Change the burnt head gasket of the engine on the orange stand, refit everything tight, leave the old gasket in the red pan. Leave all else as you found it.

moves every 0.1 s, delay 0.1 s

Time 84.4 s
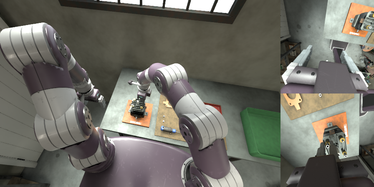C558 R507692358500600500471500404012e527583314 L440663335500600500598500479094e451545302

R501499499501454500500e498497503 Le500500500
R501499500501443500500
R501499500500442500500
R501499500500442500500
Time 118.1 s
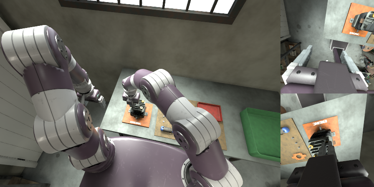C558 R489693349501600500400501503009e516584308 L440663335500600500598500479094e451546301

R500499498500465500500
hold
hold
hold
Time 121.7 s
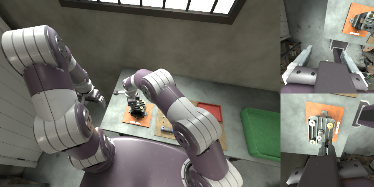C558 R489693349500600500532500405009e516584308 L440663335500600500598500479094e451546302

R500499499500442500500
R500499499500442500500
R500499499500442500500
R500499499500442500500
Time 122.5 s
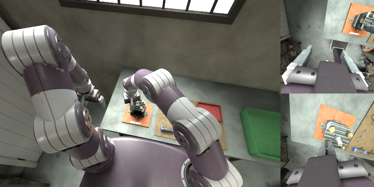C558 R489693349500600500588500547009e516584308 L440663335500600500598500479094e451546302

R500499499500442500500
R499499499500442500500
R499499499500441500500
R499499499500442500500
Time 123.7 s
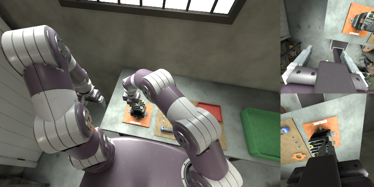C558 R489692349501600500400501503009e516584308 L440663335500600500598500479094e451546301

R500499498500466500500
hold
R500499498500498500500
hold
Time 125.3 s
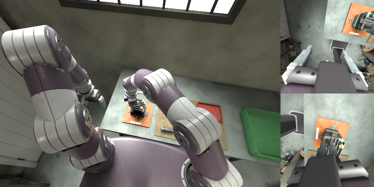C558 R489692349500600500503500600017e516584308 L440663335500600500598500479094e451546302

R500499499500559500500
R501499499500559501500
R501499499500558501500
R501499499500558500500
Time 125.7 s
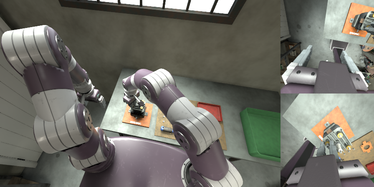C558 R489692349500600500579500562017e517584308 L440663335500600500598500479094e451546301

R501499499500558500500
R501499498500558500500
R501499498500558500500
R500499499500558501500
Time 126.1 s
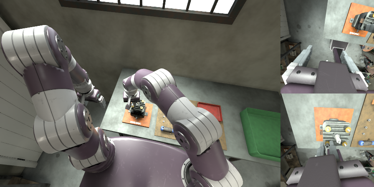C558 R489692349500600500598500479017e516584308 L440663335500600500598500479094e451546301

R500499499500558501500
R501499499500558500500
R501499499500558500500
R501499499500559500500
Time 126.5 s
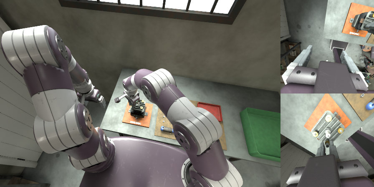C558 R489692349500600500548500412017e516584308 L440663335500600500598500479094e451546301

R501499499500555500500
R501499499501534500500
R501499499501512500500
hold
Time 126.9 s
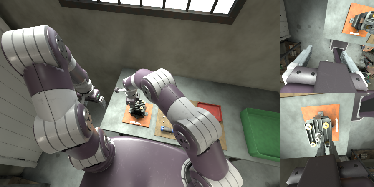C558 R490692349500600500486500401017e516584308 L440663335500600500598500479094e451546301

R500499499
R500499499500496500483
R501499499500476500500
R501499499500454500500
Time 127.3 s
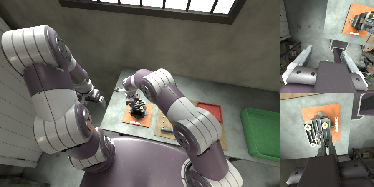C558 R489692349500600500492500400009e516584308 L440663335500600500598500479094e451546302

R501499499500443500500
R501499499500442500500
R501499499500442500500
R501499499500442500500
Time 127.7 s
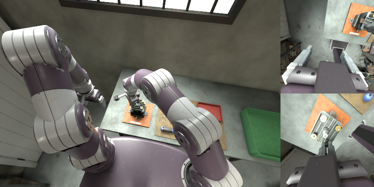C558 R489692349500600500568500427009e516584308 L440663335500600500598500479094e451546302

R501499499500442500500
R500499499500442500500
R500499499500442500500
R500499500500442500500
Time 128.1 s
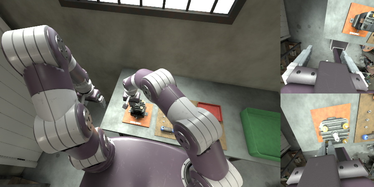C558 R489692349500600500600500506009e516584308 L440663335500600500598500479094e451546302

R500499499501442500500
R500500499501442500500
R500500499500442500500
R500500499500442500500
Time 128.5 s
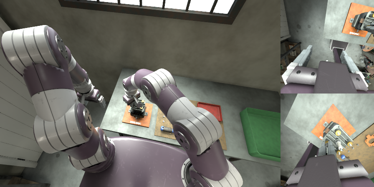C558 R489692349500600500551500586009e516584308 L440663335500600500598500479094e451546302

R500500499500442500500
R500500499500442500500
R500500499500442500500
R500500499500441500500
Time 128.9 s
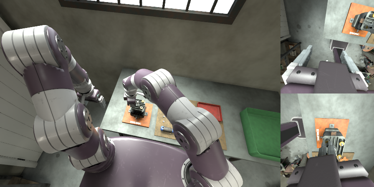C558 R489692349500600499477501597009e516584309 L440663335500600500598500479094e451546302

R500500499500442500500
R500500498500442500500
R500499498500442501500
R500498498500442501500
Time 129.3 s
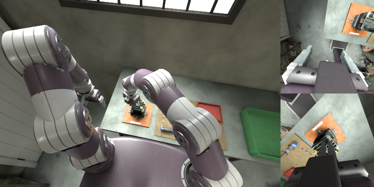C558 R489692349501600500411501545009e516584308 L440663335500600500598500479094e451546302

R500497498500442500500
R501497498500446500500
R501498498500466501500
hold
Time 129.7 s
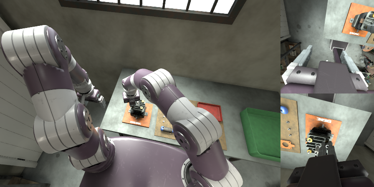C558 R489692349501600500406501467009e516583308 L440663335500600500598500479094e451546301

R501499499500498500500
hold
R500497499
R501488499500503500500
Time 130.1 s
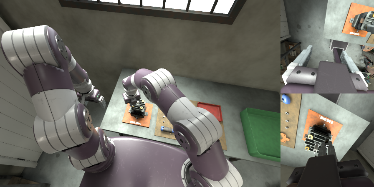C558 R489691349500600500407500463009e516583308 L440663335500600500598500479094e451546301

R503479498500509500500
R510474497500525500500
R520475496500542500500
R535485496500551500500
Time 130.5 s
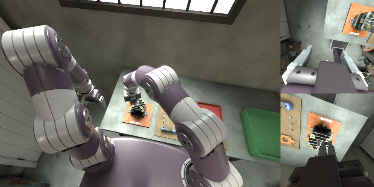C558 R494682348500600500400500498009e520575305 L440663335500600500598500479094e451546302

R546497495499553500500
R549507495499553500500
R547514495500553499500
R544521495500554499500
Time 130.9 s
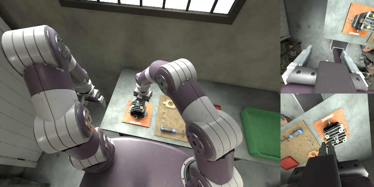C558 R510683347499600500422500562009e530571307 L440663335500600500598500479094e451546302

R541527494500554499500
R541530495500553499500
R541532496500553500500
R541532495500553500500
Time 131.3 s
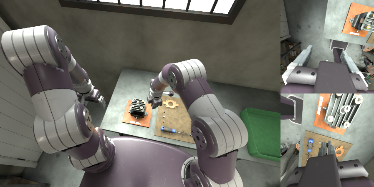C558 R528695345500600499491501600009e539578312 L440663335500600500598500479094e451546302

R540532495500553499500
R540532495501553499500
R540532495501554499500
R537533496500554500500
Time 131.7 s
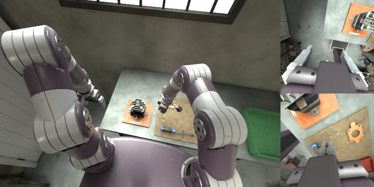C558 R545709344500600499565501576009e549588317 L440663335500600500598500479094e451546301

R533535497500552500500
R521536498501547499500
R509535498501540499500e505530513 Le500500500
R502527499501524500500
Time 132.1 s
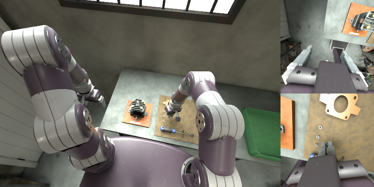C558 R556724343500600499599500513009e556601321 L440663335500600501598500479094e451546301

R500518499501509500500
R500508499
R500502499
R500500499500500500500
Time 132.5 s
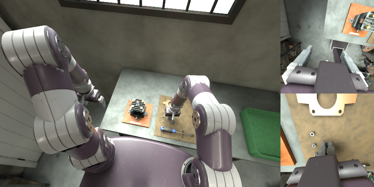C558 R556731342500600500600500498009e556605323 L440664335500600500598500479094e451546301

hold
hold
hold
hold
R500500499500500500516
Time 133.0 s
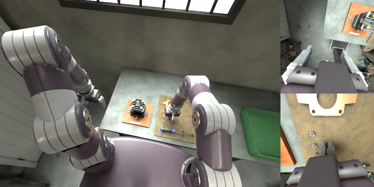C558 R556731343500600500600500498009e556605323 L440664335500600500598500479094e451546301

hold
hold
hold
R501494499
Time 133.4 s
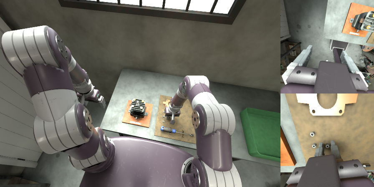C558 R556731343500600500600500498025e556606323 L440664335500600500598500479094e451546301

R501484499500498500500
R498472498500492500500
R494461498500482500500
R486457500500476500500
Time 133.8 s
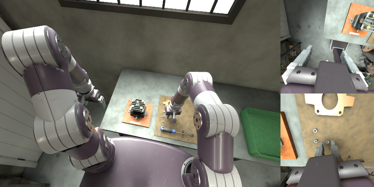C558 R555720342500600500599500511025e555595321 L440664335500600500598500479094e451546301

R474460500500474500500
R466463500499473500500
R463463501499473500500
R462463501499473500500
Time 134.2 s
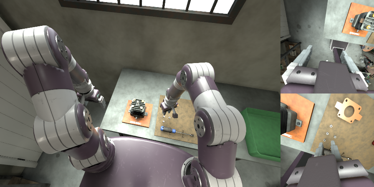C558 R542703343500600500587500548025e546581316 L440664335500600500598500479094e451546301

R463465501499474500500
R461468501500473501500
R457473501500472501500
R453481502499472500500
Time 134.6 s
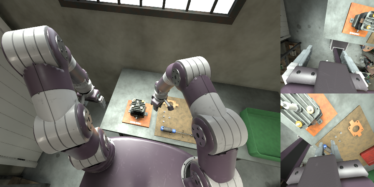C558 R522689345500600501557499582025e536572310 L440663335500600500598500479094e451546302

R450489502499472500500
R455500502499474501500
R465510501500476501500
R479516500500483501500
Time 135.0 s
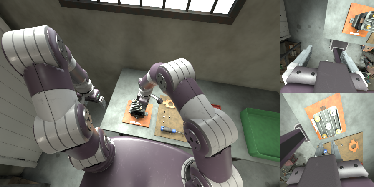C558 R506689346501600500528500596025e525575309 L440664335500600500598500479094e451546302

R492518499500491501500
R499514499
hold
hold
